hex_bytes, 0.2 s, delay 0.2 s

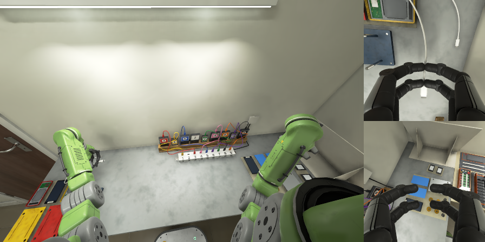R 533 478 326, 59 76 25, 40 -1 -92, 20, tips 18 -18 130, 18 18 130, -18 18 130, -18 -18 130. L -524 693 352, 0 100 1, -16 -1 99, 0, tips 18 7 131, 18 -6 131, -18 -8 131, -18 7 131. Base. Camera 804, 0 69 72, 100 0 0

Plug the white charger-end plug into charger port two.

800800800800800800D5E800800800800800800800800800800800800800800800800800800FF38008008008008008008008008008008008007C17A4800
